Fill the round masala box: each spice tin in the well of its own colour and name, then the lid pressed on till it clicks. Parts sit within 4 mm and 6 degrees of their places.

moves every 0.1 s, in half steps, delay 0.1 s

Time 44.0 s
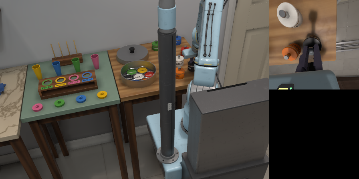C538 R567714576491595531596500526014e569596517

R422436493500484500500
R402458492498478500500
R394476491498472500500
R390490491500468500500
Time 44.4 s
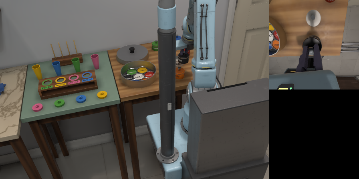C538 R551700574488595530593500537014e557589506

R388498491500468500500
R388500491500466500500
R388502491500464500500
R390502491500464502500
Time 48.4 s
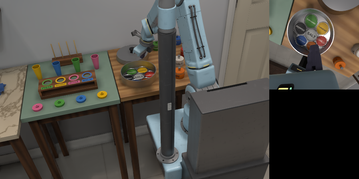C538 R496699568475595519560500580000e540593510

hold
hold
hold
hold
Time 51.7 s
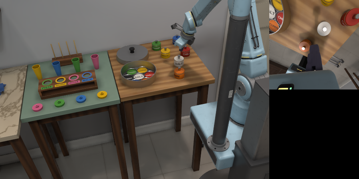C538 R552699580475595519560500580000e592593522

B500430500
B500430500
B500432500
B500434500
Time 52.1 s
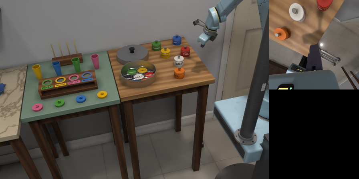C538 R578699586475595519560500580000e622593528

B500439500
B501442500
B501445500
B499450500
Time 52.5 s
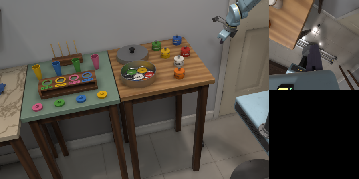C538 R608699593475595519560500580000e649593534

B499457500
B501463500
B501469500
B500476500
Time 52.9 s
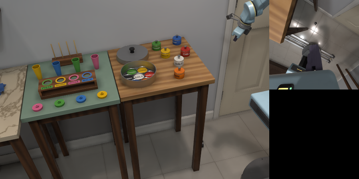C538 R626699597474595519560500580000e668593538

B500483500
B500490500
hold
hold
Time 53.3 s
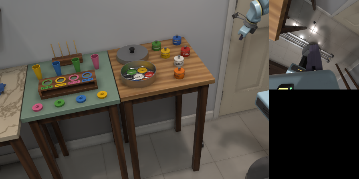C538 R633699598474595519560500580000e676593540

hold
hold
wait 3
R500504500
R500512500e500512500
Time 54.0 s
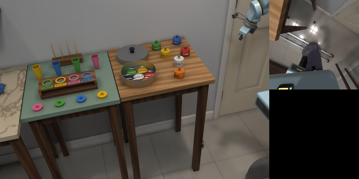C538 R632699598475595519560500580000e676593540

R500520500e500520498
R500524500e500526498
R500528500e500530498
R500536500e500536498
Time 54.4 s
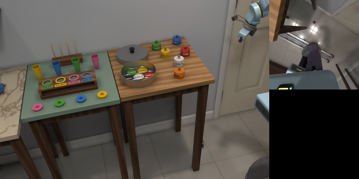C538 R632703598475595519560500580000e676597540

R500542500e500540500
R500548500e500544504
R500552500e499546508
R500550500e500544504
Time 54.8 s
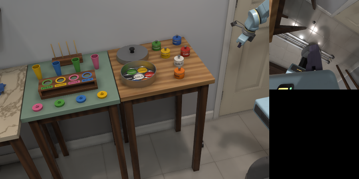C538 R632712598475595519560500580000e676606541

R500544500e500544502
R500538500e500540498
R500538500e500540498
R500542500e500542500
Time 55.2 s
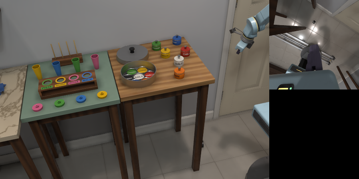C538 R632723598475595519560500580000e676615541

R500542500e500542500
R500540500e500540498
R500542500e500542500
R500540500e500540498
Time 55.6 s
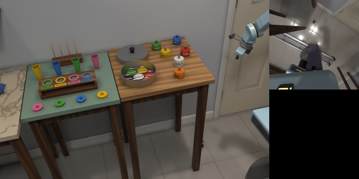C538 R632731598475595519560500580000e675624541

R500542500e500542500
R500540500e500540500
R500540500e500540500
R500538500e500540500
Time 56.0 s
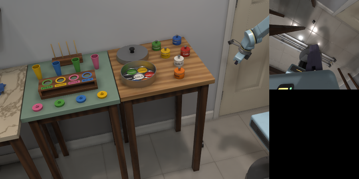C538 R632741598475595519560500580000e675633541

R500540500e500540500
R500540500e500540500
R500538500e500538500
R500538500e500540500
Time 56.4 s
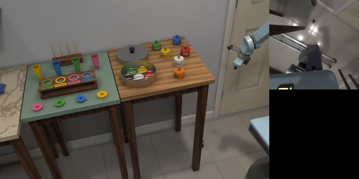C538 R632749598475595519560500580000e675642541

R500540500e500540500
R500540500e500540500
R500542500e500540500
R500540500e500540500
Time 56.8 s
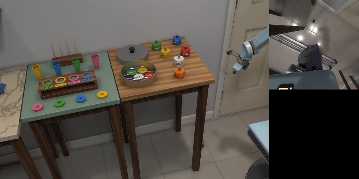C538 R632758598475595519560500580000e675651541

R500538500e500540498
R500540500e500540500
R500542500e500542500
R500542500e500542500
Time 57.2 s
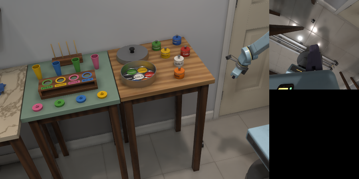C538 R632767598475595519560500580000e675659541

R500540500e500540500
R500540500e500540500
R500540500e500540500
R500542500e500542500
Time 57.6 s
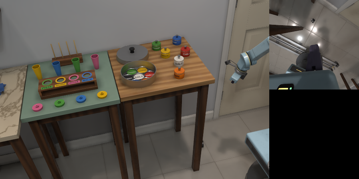C538 R632776598475595519560500580000e675668541

R500542500e500542500
R500540500e500542500
R500540500e500540500
R500538500e500538500
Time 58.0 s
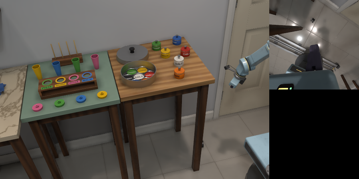C538 R632785598475595519560500580000e675678541

R500538500e500538498
R500538500e502540498
R500534500e502538496
R500530500e503536492
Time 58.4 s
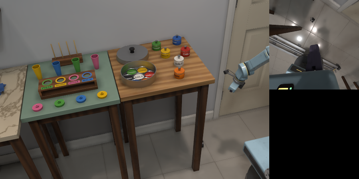C538 R632793598475595519560500580000e676686541

R500524500e502530494
R500518500e500520498
R500512500e500510500
hold
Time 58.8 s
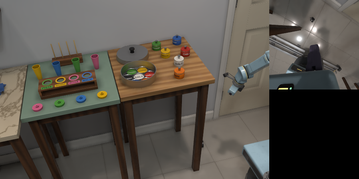C538 R632798598475595519560500580000e676692540

hold
hold
R500506500
R500516500e500514500
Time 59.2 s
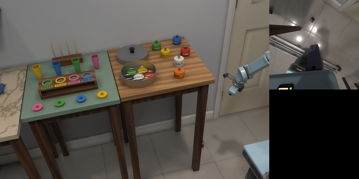C538 R632799598475595519560500580000e676693540

R500530500e500530498
R500542500e500542500
R500550500e498544506
R500552500e497544508
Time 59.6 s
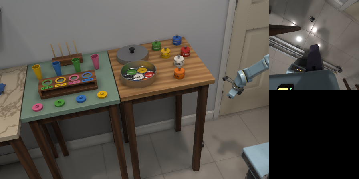C538 R632807598475595519560500580000e676699540

R500546500e500542504
R500538500e500540498
R500542500e500542500
R500540500e500542500
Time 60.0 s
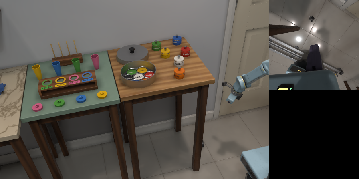C538 R632817598475595519560500580000e675708541

R500540500e500540498
R500540500e500540500
R500540500e500540500
R500532500e502536494
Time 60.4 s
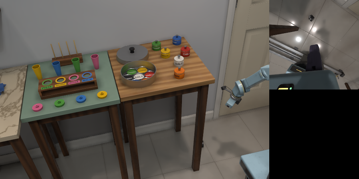C538 R632826598475595519560500580000e675717541

R500520500e503530490
hold
hold
hold
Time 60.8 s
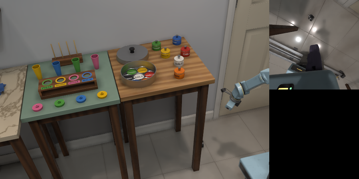C538 R632829598475595519560500580000e676723540

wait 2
R500502500
R498504500
R494506502498498498500
R490508503498494498500
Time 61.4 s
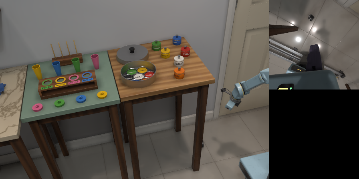C538 R632829598475595519560500580000e676723540

R486510505498492498500
R482514507498492496500
R476520506496490496500e488516527
R471524508496488494500e488520535
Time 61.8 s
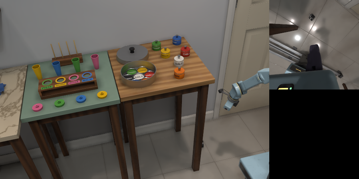C538 R629832599476596516555500583000e673725543

R471526510496486494500
R465530510494484494500
R463534512495482492500e473534540
R459538511495482490500e473538542
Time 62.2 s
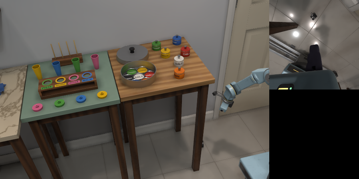C538 R622837601479597511546500589000e669730551

R459540511495482490500e471540544
R457546511497482490500e467546546
R455548513497482490500e465550544
R455552513497480490500e463556544
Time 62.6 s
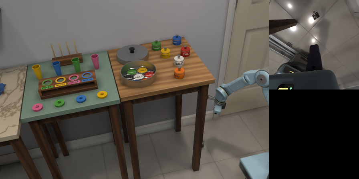C538 R613846603486599505534501594000e662739560

R455556513499482490500e463558542
R455558513499482488500e461562540
R453560511499482488500e462568538
R455564513501484488500e462572536
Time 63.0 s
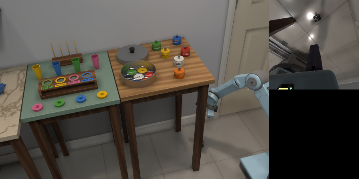C538 R603858606494600501520500598000e654752570

R457566513503486488500e462574532
R459566511503486488500e462576528
R461570512505488488500e464580526
R465568512507490490500e469578522
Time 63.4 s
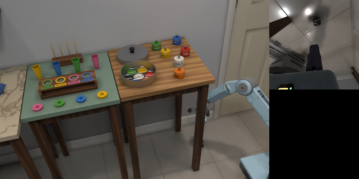C538 R595870609502600502510498599000e646768577

R467568512507492490500e467580516
R471568512507494488500e467582512
R475568510507494488500e469580508
R479566509509496491500e474578506
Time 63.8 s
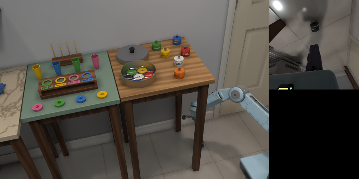C538 R587887612511599507502493600000e638786581

R482564507509498491500e474576500
R488562507509498491500e478570497
R490560505509500491500e480570495
R494556506508502493500e486568497
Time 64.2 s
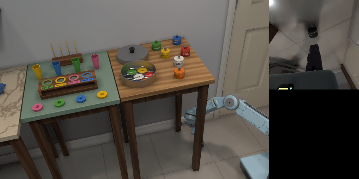C538 R583902613519597513499487599000e633803581

R496554506508502493500e490564495
R500548506508502493500
R502544502508502493500e491548489
R504538502508502495500e496542494
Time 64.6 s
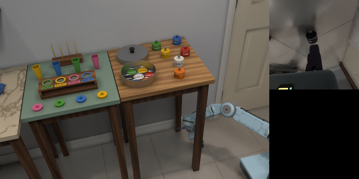C538 R582913615525595518500481598000e630817579

R504532502506502494500e498540494
R504528500504502494500e497534492
R504524500504502496500e498528494
R504518502504500498500
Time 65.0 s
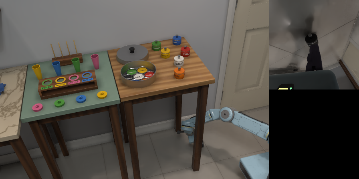C538 R583921615530593522501476597000e629826578

R502512500502500498500
R502508500502502498500
hold
R500500500500500500500
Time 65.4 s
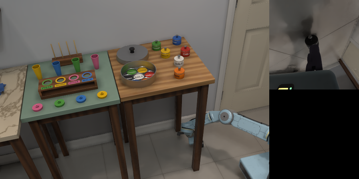C538 R584924615531592524501474597000e628829577

hold
hold
R504510500500500500528
R510524503
R516540507500502500500
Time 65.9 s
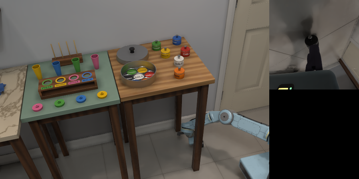C538 R584925615531592524501474597001e628830577

R519548509
R519548509500502500500
R516542507
R510532503
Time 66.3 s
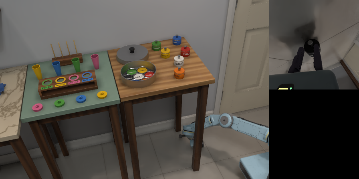C538 R588934617532592523503474597028e629838576

R508524501
R504516500
R502510498
hold
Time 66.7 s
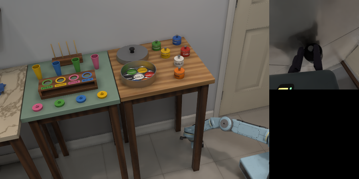C538 R590940618532592524503474597028e630843574

hold
R500502500
hold
R500500500500500500472
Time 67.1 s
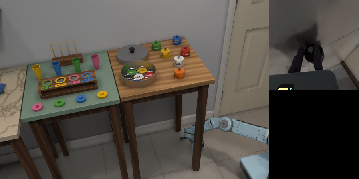C538 R590940617532592524503474597028e630844574

hold
hold
hold
hold
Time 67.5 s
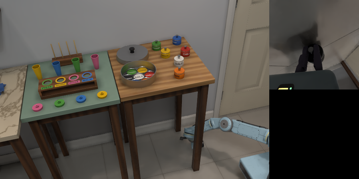C538 R590940617532592524503474597015e630844574

hold
hold
R500494500
R502484500
R504470500
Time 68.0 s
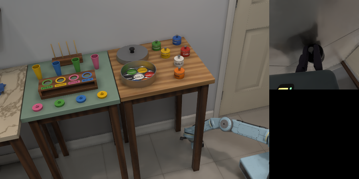C538 R590940617532592524503474597014e630843574

R508456501e514450527
R520442501e528432538
R532434500
R546438499
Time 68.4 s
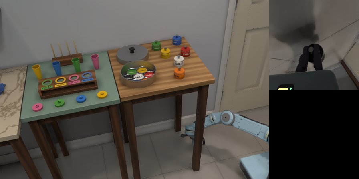C538 R592931617531592524503474597014e633832580

R554450499
R546466499
R530480500
R514494499
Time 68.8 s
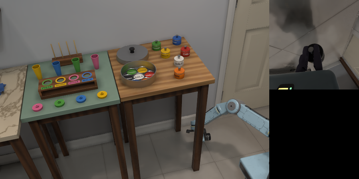C538 R602920617531592524503474596014e642816587

hold
R500500500
hold
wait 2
R502492504498496502500
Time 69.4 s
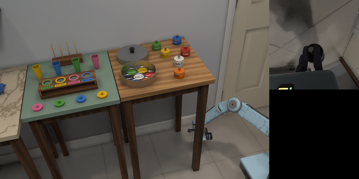C538 R604919617532592524503474597014e643815588

R503482508496488504500
R507466510494478506500
R511454513489472509500e549458523
R519446509485470509500
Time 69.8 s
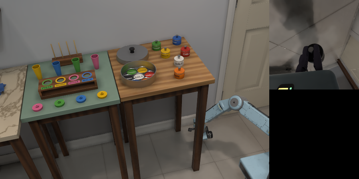C538 R605915619527593524495477597014e646811590

R528448502483470509500
R531446490479470509500
R535448478475474508500
R534452468473478510500
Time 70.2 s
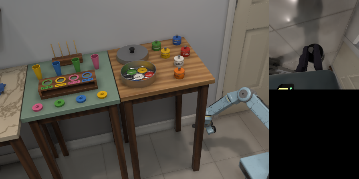C538 R610904619516597517474488596014e660799595

R533456460469482512500
R527454454467486514500e579484513
R521454451469490516500
R513454451471494520500
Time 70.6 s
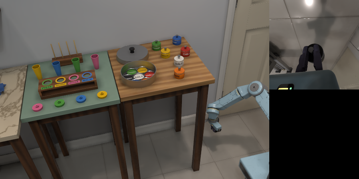C538 R617893611505600497460505592014e677792598

R507454452473496522500
R499450458474498526500
R492448461478500531500e576514503
R488448467482504533500
